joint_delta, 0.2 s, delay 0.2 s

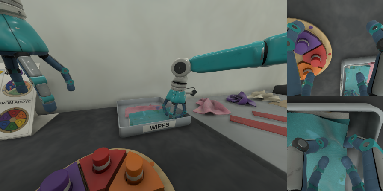R joints 78 40 -77 77 82 -74 -94, 564 -166 35, 12 5 -99, -84 54 -8, 34, tips 0 -24 123, 24 0 123, 0 24 123, -24 0 123. L joints 102 66 -83 131 -83 81 144, 366 197 190, 16 4 -99, 52 85 12, 117, tips 0 66 123, 65 0 124, 0 -65 124, -65 0 123. Torso joints 401. Base. Camera 171 -6 241, 96 -6 -27, -7 -100 0

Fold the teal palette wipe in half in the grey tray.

R505484504458534469465499t500499500i500500500m500500500r500500500 L500500500500500500500499t500500500i500500500m500500500r500500500 B500500500
